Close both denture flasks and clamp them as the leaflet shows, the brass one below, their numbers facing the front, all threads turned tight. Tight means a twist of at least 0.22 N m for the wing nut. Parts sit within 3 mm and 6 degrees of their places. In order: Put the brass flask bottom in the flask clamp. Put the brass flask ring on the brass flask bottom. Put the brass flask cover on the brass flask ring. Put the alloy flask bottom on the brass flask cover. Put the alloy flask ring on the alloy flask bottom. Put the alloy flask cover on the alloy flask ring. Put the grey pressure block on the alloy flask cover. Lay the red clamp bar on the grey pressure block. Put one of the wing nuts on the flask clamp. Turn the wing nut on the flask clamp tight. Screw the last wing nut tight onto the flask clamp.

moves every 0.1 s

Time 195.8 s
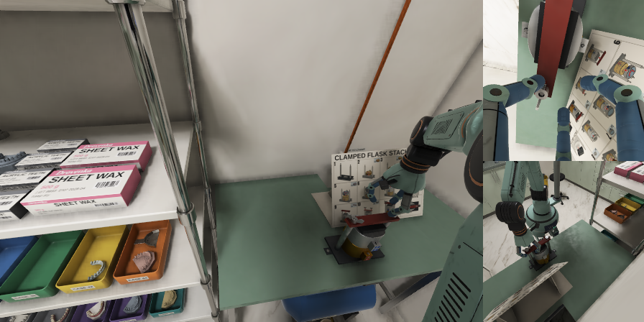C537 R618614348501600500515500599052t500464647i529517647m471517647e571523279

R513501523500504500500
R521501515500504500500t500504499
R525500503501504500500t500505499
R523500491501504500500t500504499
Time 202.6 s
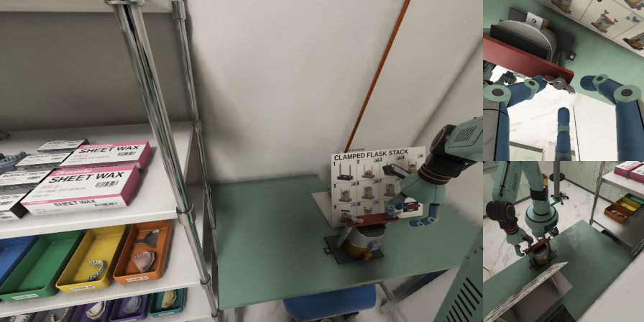C537 R625616338500600500600500505052t500464647i529517647m471517647e572522276

Rt500493501
Rt500498500
R501499500t500504499
Rt500499499i506504500m494503500
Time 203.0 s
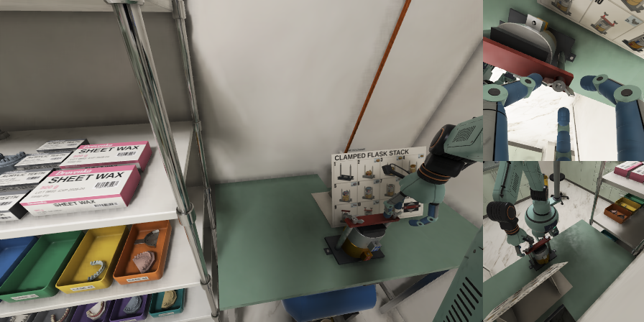C537 R624616338500600500600500504054t500461648i529517647m471517647e572522276

R500499499t500485499i517510500m484509500
R501497497t500482499m484509500
R501489496502500498500t500488499
R502480494506500494500t500498500
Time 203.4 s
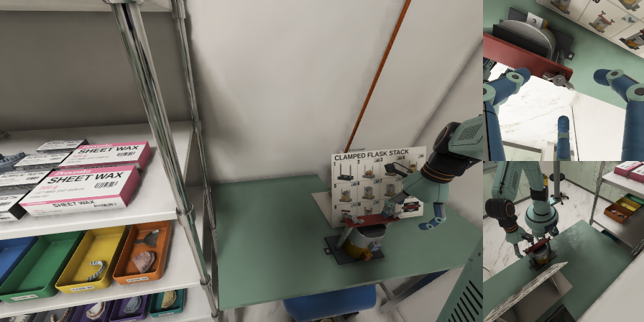C537 R625613337502600502600498504089t500445647i545526647m455526647e571521274

R504469486512500489500
R507461479517500485500
R509462477517500484500
R510468480515500486500
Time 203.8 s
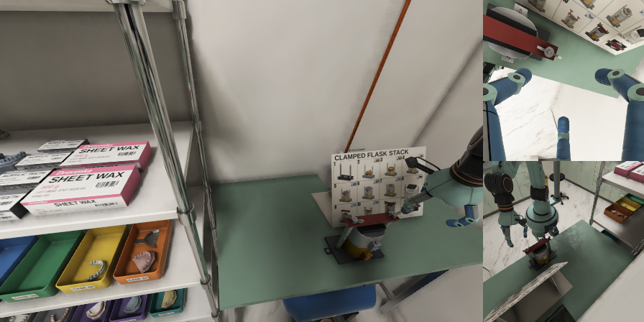C537 R628599330521595523598478502089t500447647i545526647m455526647e558513256

R510475485511500490500
R508482489506501494500
R505491494503501497500
R502497499501500499500
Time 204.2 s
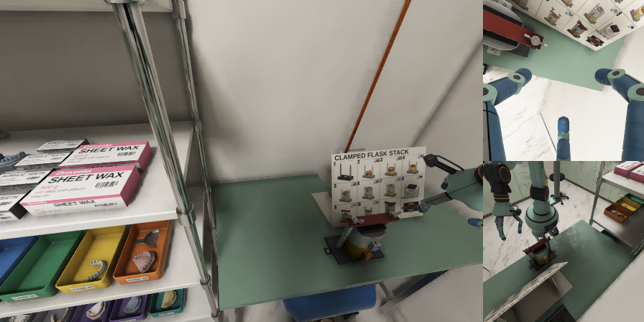C537 R632590325531589534595468498089t500447647i545526647m455526647e550512248

hold
hold
hold
hold
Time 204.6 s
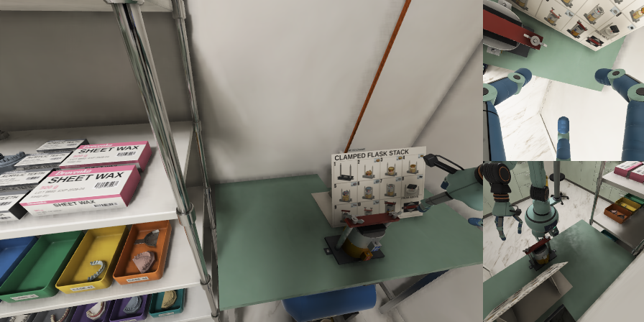C537 R632590325531589534595468498089t500447647i545526647m455526647e550512248

hold
hold
hold
hold
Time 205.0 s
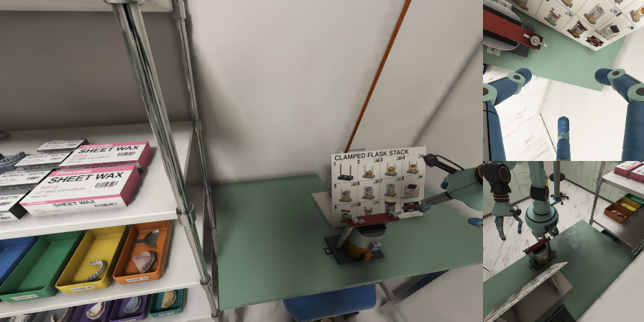C537 R632590325531589534595468498089t500447647i545526647m455526647e550512248

done
